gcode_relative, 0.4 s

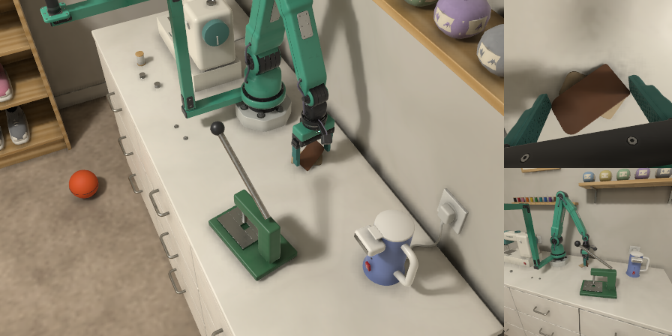R 258 32 38, 1 0 -100, 13 -99 0, 97. Camera 1250 -574 1232, -63 26 -73, 41 91 -3

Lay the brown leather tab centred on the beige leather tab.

G91 G1 X-6.1 Y-0.6 Z-12.0 A-0.5 B1.8 C-0.1 S92.8
